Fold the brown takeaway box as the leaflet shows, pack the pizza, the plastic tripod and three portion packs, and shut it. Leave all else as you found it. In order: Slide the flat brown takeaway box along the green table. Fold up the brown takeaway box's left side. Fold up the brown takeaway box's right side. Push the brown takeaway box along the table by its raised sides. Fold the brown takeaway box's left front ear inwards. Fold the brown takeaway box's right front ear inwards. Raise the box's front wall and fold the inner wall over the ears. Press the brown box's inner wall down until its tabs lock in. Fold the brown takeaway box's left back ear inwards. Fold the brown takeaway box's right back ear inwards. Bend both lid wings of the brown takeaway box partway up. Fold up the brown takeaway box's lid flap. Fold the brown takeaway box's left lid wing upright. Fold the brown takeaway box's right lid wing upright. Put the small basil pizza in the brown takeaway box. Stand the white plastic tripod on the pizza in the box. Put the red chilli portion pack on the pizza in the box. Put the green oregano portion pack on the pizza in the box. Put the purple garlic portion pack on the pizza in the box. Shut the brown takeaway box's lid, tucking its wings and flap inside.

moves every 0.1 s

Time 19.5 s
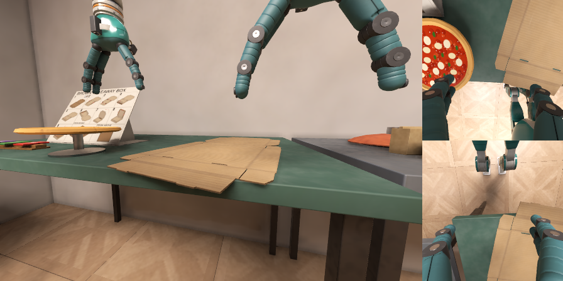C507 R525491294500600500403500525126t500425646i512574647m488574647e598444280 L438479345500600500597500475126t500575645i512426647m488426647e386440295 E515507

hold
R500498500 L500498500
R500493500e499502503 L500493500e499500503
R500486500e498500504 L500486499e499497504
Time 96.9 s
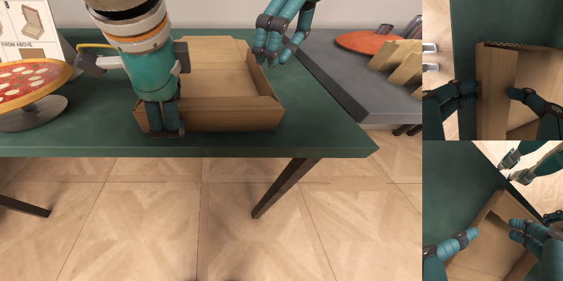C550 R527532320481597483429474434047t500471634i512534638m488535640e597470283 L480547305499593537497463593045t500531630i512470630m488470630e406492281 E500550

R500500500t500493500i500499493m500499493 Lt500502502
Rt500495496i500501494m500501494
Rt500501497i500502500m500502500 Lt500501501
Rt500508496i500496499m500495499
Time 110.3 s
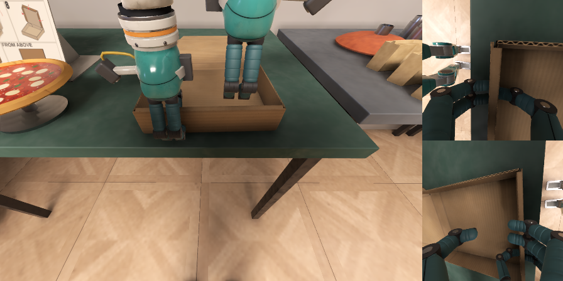C550 R508535311500594533499533406045t500468629i512531630m488530630e580460290 L480554300500600499497501600006t500513629i512490629m488490629e409494280 E500550

R500515497
R500514499
hold
hold
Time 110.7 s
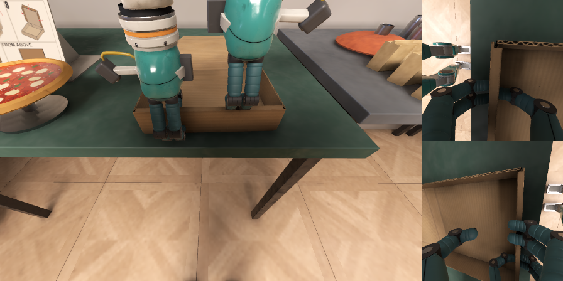C550 R508539311500594534502534406045t500468629i512531630m488531630e580463290 L480554300500600499497501600006t500513629i512490629m488490629e409495280 E500550

hold
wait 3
R499500499
hold
hold
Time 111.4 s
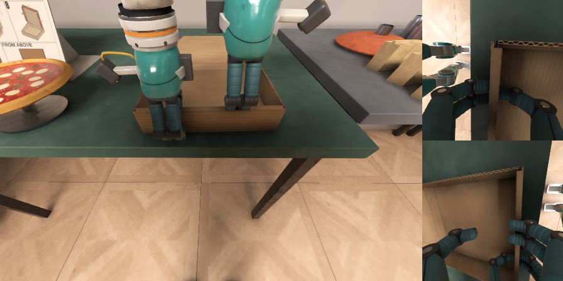C550 R508539310500594534502534406045t500468629i512531630m488531630e580463290 L480554300500600499497501600005t500512629i512490629m488490629e409495280 E500550

R502505501501497500500
R503509502501495501500
R502509502 Lt500488492
R501508501500499500500
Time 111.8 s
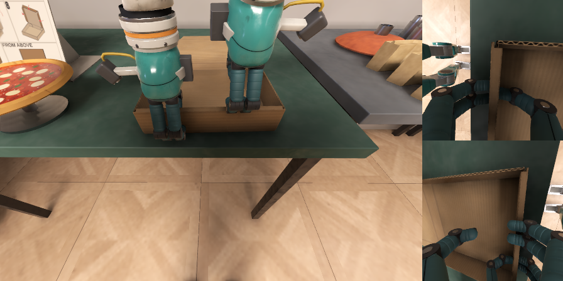C550 R508541311497594534506534406044t500468629i512530629m488530629e582464290 L480555300500600499497501600005t500513629i512490630m488490629e409495280 E500550

R501511501m500501501
R502513502i500501502m500502502
R502512502i500502503m500503503
Ri500504505m500504504
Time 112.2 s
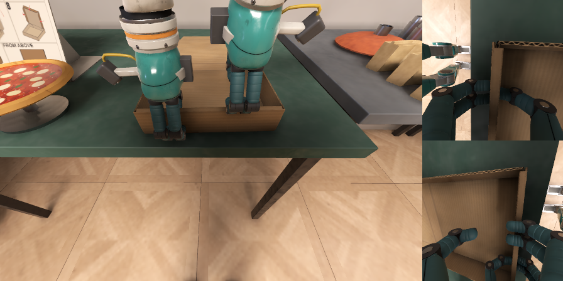C550 R508542311497594533507533406042t500468629i512527627m488527628e582464290 L480555300500600499497501600004t500512629i512491629m488491629e409495281 E500550

Rm500505505 Lt500487491i500510495m500509496
Ri500506506m500506506
R502509503i500506506m500507506
R502504502i500507506m500508506
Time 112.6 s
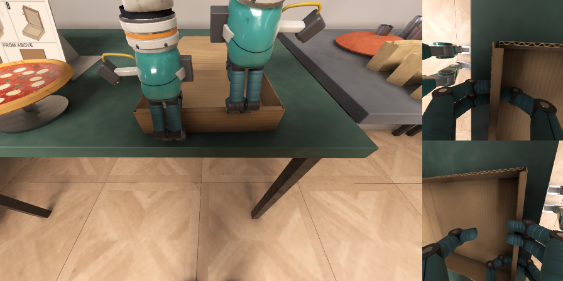C550 R508541311497595532507532406043t500468629i512528630m488528630e582464290 L480555300500600499497501600004t500512629i512491629m488491629e409495281 E500550

R502497502i500507506m500508505
R501486501 L500499498501501500500
R501478500502502500500m500506502 L499499494501502500500
R501482499501508501500i500499498m500499498 L499499488500505500500
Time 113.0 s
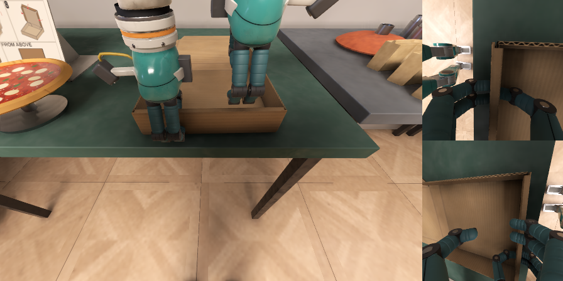C550 R508535311498594534504534406049t500468629i512534635m488535634e582460290 L480554298500600499500501600004t500512629i512491629m488491629e408495280 E500550

R501494498498514502500i500497496m500496497 L499500484500506500500
R502501499497517503500i500496496 L499501487500505500500
R502501499497518503500m500497498 L499500492500503500500
R502500499497518503500
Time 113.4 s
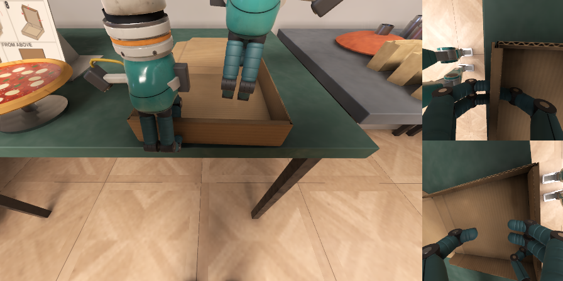C550 R509534310502595530478529407045t500468629i512531631m488531631e581461290 L480554293500600499506501600004t500512629i512491630m488491629e407495279 E500550

R502500499497518503500 L500500499
R502501499497518503500
R502501499497518503500e499501500
R502501498497518503500
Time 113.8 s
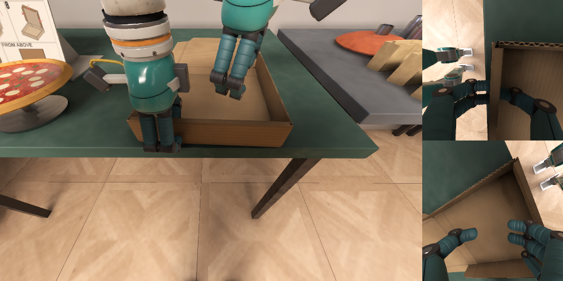C550 R510534310505597524452524416045t500468629i512530631m488531631e581463290 L480554293500600499506501600004t500512629i512491630m488491629e407495279 E500550

R502500498497518503500
R502501499497517503500
R502500499497517503500
R502500499497518503500
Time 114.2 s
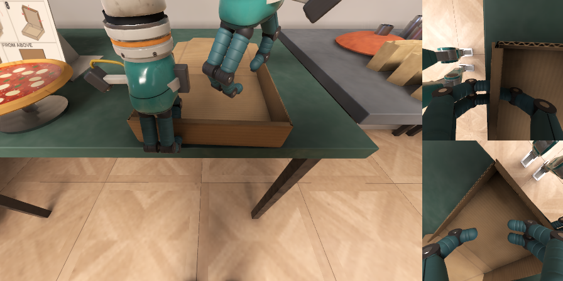C550 R511534309507598518430517431045t500468629i512530631m488531631e581464290 L480555293500600499506501600004t500512629i512491630m488491629e407495279 E500550

R502501499497518503500
R502501499497518503500
R503500498497518503500
R503500499497518503500
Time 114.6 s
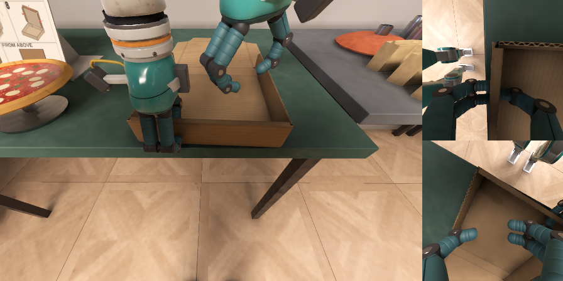C550 R512535308506599512413511453045t500468629i512530631m488531631e582466290 L480555293500600499506501600004t500512629i512491630m488491629e407495279 E500550

R502500499497517503500
R503501499497517503500
R503501499497518503500 Lt500486490i500509495m500508497
R502500499497518503500
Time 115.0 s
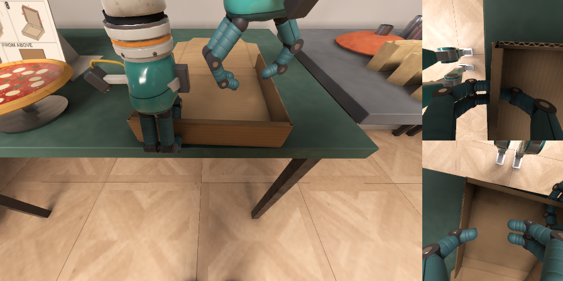C550 R513535308504600506403505478045t500468629i512530631m488531631e584468289 L480555293500600499506501600004t500512629i512491630m488491630e407495279 E500550

R502500499497517503500e506500498
R503501498497517504500
R503500499497517503500
R502500499498510502500
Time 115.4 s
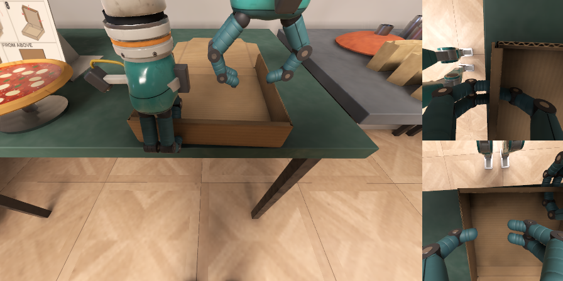C550 R514535307500600501400500503045t500468629i512530631m488531631e586469288 L480555293500600499506501600004t500512629i512491630m488491630e407495279 E500550

R500500500499503501500
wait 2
Lt500489493i500507497m500506498
Lt500496498i500503499m500502499
Lt500501500i500499500m500499500
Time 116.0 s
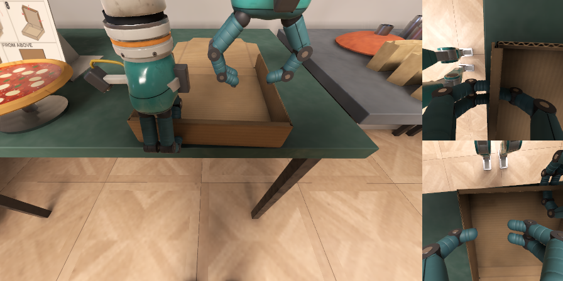C550 R514535307500600500400500503045t500468629i512530631m488531631e587469288 L480555293500600499506501600005t500512630i512491630m488491630e407495279 E500550

Lt500502500i500498500m500498500
Lt500503499i500497500m500497500
Lt500504500i500496500m500496500
Lt500512499i500488500m500487500
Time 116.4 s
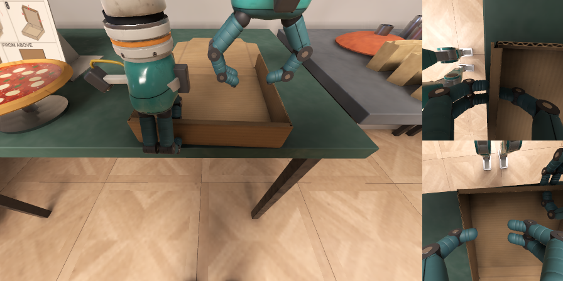C550 R514535307500600500400500503045t500468629i512530631m488531631e587469288 L480555293500600499506501600013t500517630i512487630m488487630e407495279 E500550

Lt500517501i500484500m500482500
Lt500514501i500484500
Lm500490500
hold
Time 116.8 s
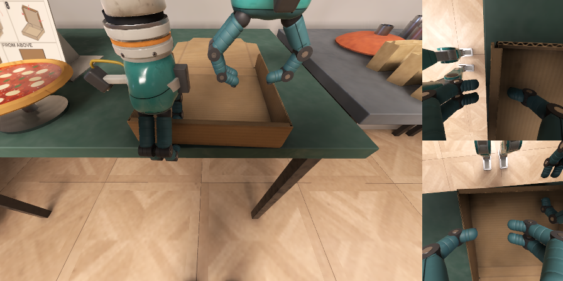C550 R514535307500600500400500503045t500468629i512530631m488531631e587469288 L480555293500600499506501600044t500532631i512471630m488471630e407495279 E500550

hold
hold
L500496500t500499499
L500491500
L500481500
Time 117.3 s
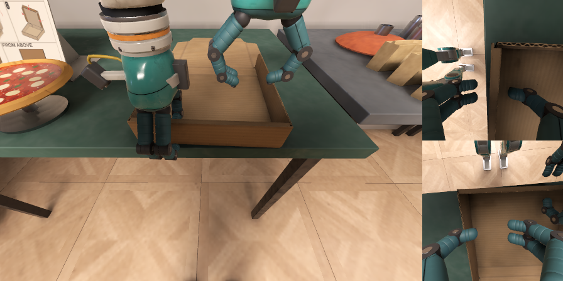C550 R514535307500600500400500503045t500468629i512530631m488531631e587469288 L480553293500600499506501600045t500532630i512469630m488470630e407494280 E500550

L500472500
L500468500
L499470500500502500500
L498481503500508500500
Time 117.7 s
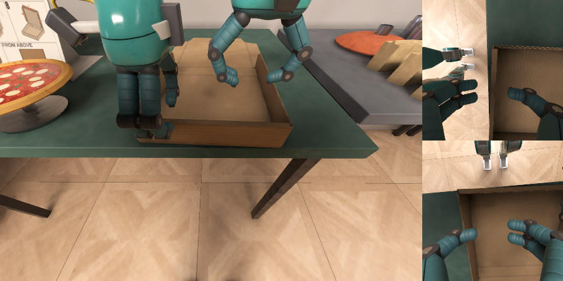C550 R514535307500600500400500503045t500468629i512530631m488531631e587469288 L480540293500600500507500600045t500531630i512469630m488470630e406488282 E500550

L498493505500515500500
L497498507501518499500
L497498507501519499500
L497498507501518499500
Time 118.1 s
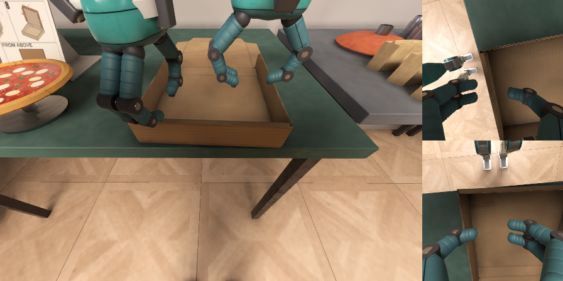C550 R514535307500600500400500503045t500468629i512530631m488531631e587469288 L479537296501600500532499595045t500531630i512469630m488470630e405485282 E500550

L497499507501518499500
L497499507501518500500
L497499506501518500500
L496499506501519499500
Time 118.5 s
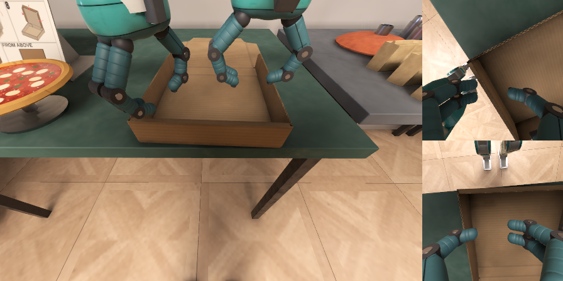C550 R514535307500600500400500503045t500468629i512530631m488531631e587469288 L477537299502600501557498582045t500531630i512469630m488470630e404483282 E500550

L496499507501519499500
L497498507501518499500
L497498507501518499500
L497499507501518499500
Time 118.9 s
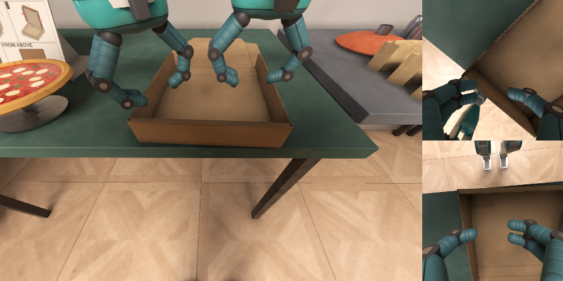C550 R514535307500600500400500503045t500468629i512530631m488531631e587469288 L476536302504600501578496563045t500531630i512469630m488470630e402481282 E500550

L497499507501518500500
L497499506501518500500
L497499506501518499500
L497498507501518499500
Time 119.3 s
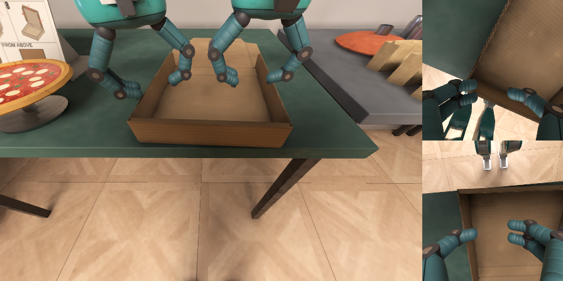C550 R514535307500600500400500503045t500468629i512530631m488531631e587469288 L475536304505600501592495539045t500531630i512469630m488470630e401479282 E500550

L497498507501518499500
L497499507501518499500
L497499507501518500500
L497498507501518500500
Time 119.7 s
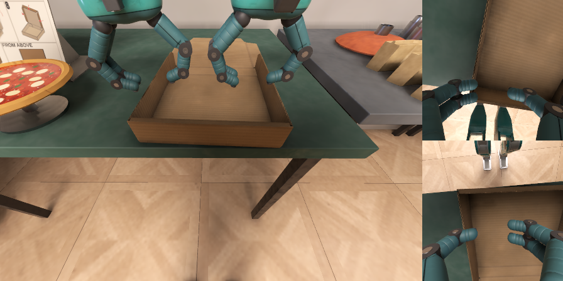C550 R514535307500600500400500503045t500468629i512530631m488531631e587469288 L473535308506600501599494512045t500531630i512469630m488470630e400478282 E500550

L497498506500517499500
L498499504500511499500
hold
hold
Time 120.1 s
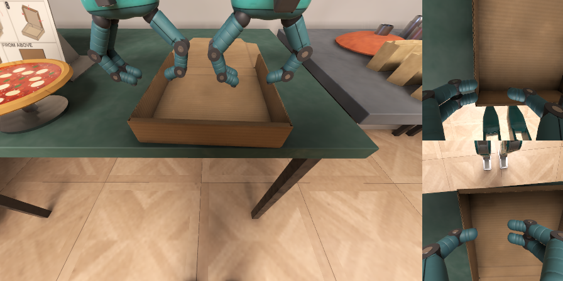C550 R514535307500600500400500503045t500468629i512530631m488531631e587469288 L472535309507600500600493494045t500531630i512469630m488470630e399477281 E500550

hold
hold
L500500499
hold
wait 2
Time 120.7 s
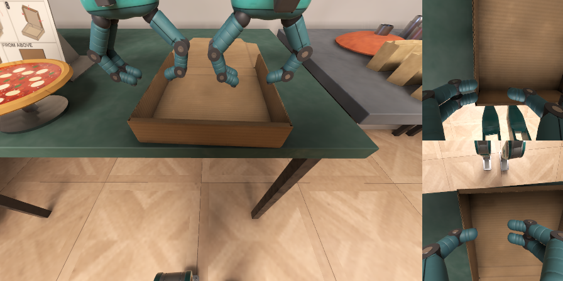C550 R514535307500600500400500503045t500468629i512530631m488531631e587469288 L472534309507600500600493495045t500531630i512469630m488470630e399477281 E500550

B504501499
B516503497
B531505495
B544507493
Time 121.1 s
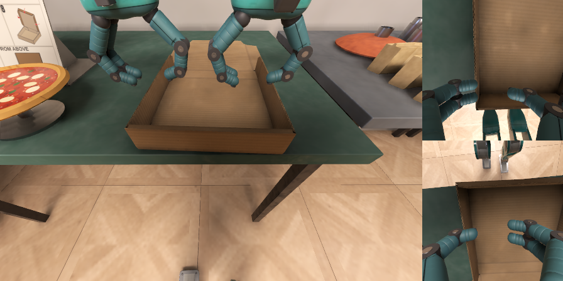C550 R514535307499600501400499503045t500468629i512530631m488531631e587469289 L472534309507600500600493495045t500531630i512469630m488470630e399477283 E500550

B550509492
B548509492
B539507493
B525504495
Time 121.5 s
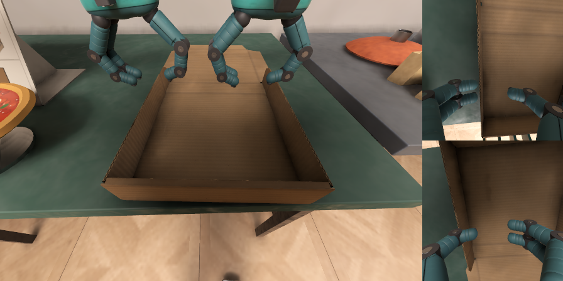C551 R514535307500600500400500503045t500468629i512530631m488531631e587469287 L472535309507600499600493495045t500531630i512469630m488470630e400477281 E500550

hold
hold
hold
hold
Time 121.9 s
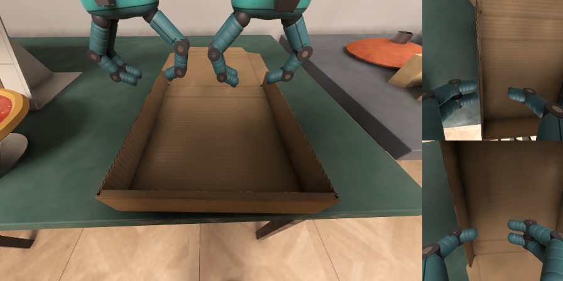C550 R514535307500600500400500503045t500468629i512530631m488531631e587469288 L472534309507600500600493495045t500531630i512469630m488470630e399477282 E500550

hold
hold
hold
hold
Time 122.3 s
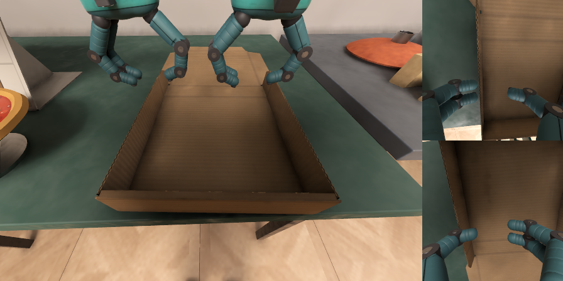C550 R514535307500600500400500503045t500468629i512530631m488531631e587469288 L472535309507600500600493495045t500531630i512469630m488470630e399477281 E500550

hold
hold
R497506490 L497502515504500500500
R493512479500499500500 L494503530508499499500
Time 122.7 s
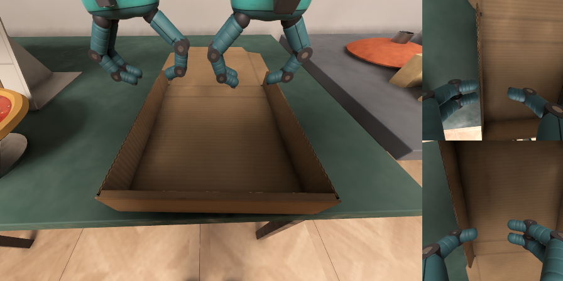C550 R514536305500600500400500503045t500468629i512530631m488531631e587470288 L472535312507600502600493495045t500531630i512469630m488470630e399477281 E500550

R492514475 L493504536510499499500
R493515478500499500500 L493504536510499499500
R495522487 L493504536510499499500
R498529496 L493504536510499499500
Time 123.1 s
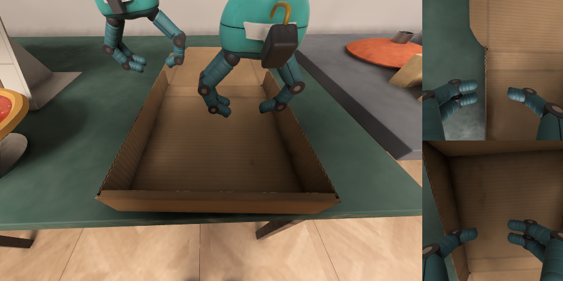C550 R511543296500600500400500502045t500468629i512530631m488531631e585475288 L469536328509598516600492495045t500531630i512469630m488470630e399477281 E500550

R500531500 L493504535510499499500
R500530500 L494503532510499499500
R500522500 L496502520
R500513500 L499501507502500500500
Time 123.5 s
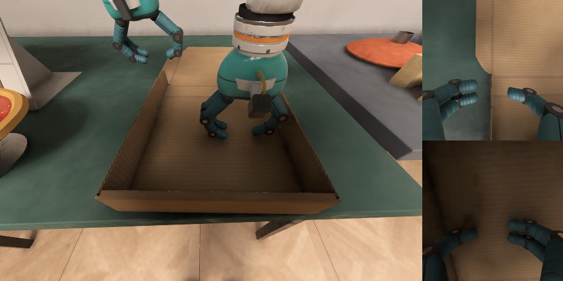C550 R511556296500600500400500502045t500468629i512530631m488531631e584482286 L466538341510595528599491495045t500531630i512469630m488470630e400478282 E500550

R500509500
R500508500
R501507499
Ri500501501
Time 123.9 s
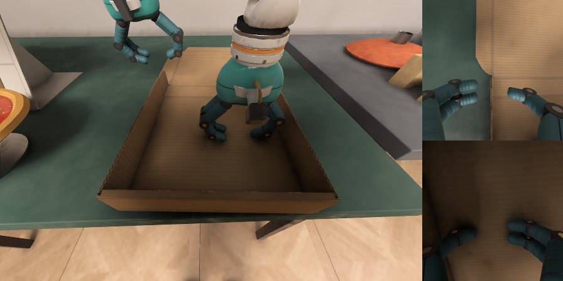C550 R510557297499600501400499502045t500468628i512530629m488530629e584483286 L466538341510595529600491495045t500531630i512469630m488470630e400479282 E500550

Ri500501502
Rt500501502m500501502
Ri500502502
hold
R501507499i500502502m500501502 L500498501
